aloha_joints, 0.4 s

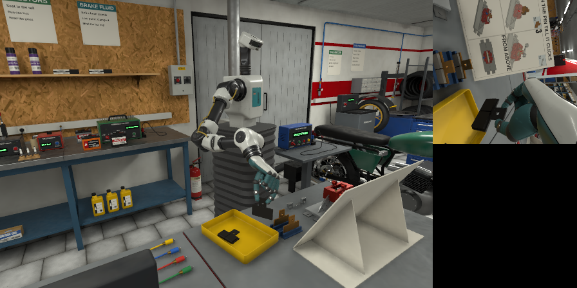R joints 8 49 93 27 -58 -16, 494 -572 156, 11 -53 -84, 98 21 0, 11, tips 15 29 124, 15 64 125, 7 45 62, -10 42 56, -22 41 51. Torso joints 452. Base. Camera 892 -1189 533, -68 69 -25, 72 69 -3
[0.148, 0.850, 1.621, 0.463, -1.006, -0.283, 0.11, 0.015, 0.029, 0.124, 0.015, 0.064, 0.125, 0.007, 0.045, 0.062, -0.010, 0.042, 0.056, -0.022, 0.041, 0.051, 0.452, 0.000, 0.000, 0.000]

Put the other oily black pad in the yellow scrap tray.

[0.185, 0.771, 1.438, 0.255, -0.952, -0.152, 0.00, 0.016, 0.046, 0.119, 0.017, 0.048, 0.120, 0.007, 0.045, 0.062, -0.011, 0.042, 0.056, -0.021, 0.041, 0.051, 0.452, 0.000, 0.000, 0.000]
